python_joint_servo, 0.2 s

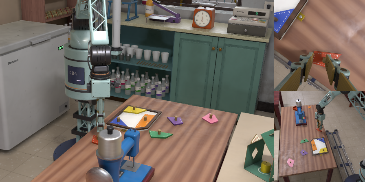R joints -35 53 91 1 37 -85, 727 486 74, -2 0 -100, 87 49 -2, 36. Torso joints 229. Camera 2113 1201 851, -87 -34 -36, -38 93 4
arm.servo_j([-0.606, 0.922, 1.596, 0.012, 0.642, -1.489])
arm.gripper.move(0.036)
torso.move(0.229)

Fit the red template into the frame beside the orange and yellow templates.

arm.servo_j([-0.597, 0.942, 1.566, -0.006, 0.634, -1.495])
